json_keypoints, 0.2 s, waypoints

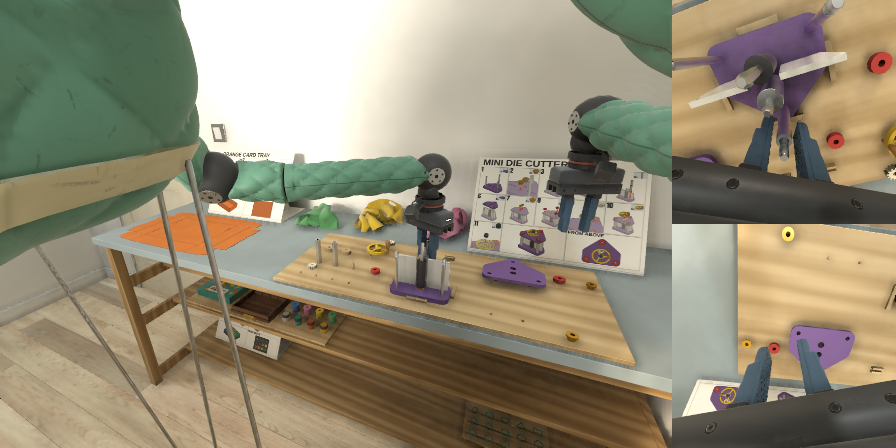R 687 -567 191, 0 0 -100, -31 95 0, 30. L 681 -275 84, 0 0 -100, 53 85 0, 23. Base. Camera -77 -389 458, 84 41 -36, 42 -91 -5
{"right": {"points": [687.7, -567.1, 310.9, 694.9, -590.4, 190.8, 679.6, -543.3, 191.0]}, "left": {"points": [681.6, -275.5, 204.4, 692.9, -257.0, 84.4, 669.9, -293.5, 84.4]}, "base": [0.0, 0.0, 0.000]}

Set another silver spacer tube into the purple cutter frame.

{"right": {"points": [687.6, -567.2, 310.9, 694.9, -590.5, 190.8, 679.6, -543.4, 191.0]}, "left": {"points": [681.5, -274.9, 233.5, 692.8, -256.5, 113.6, 669.9, -293.0, 113.5]}, "base": [0.0, 0.1, 0.000]}
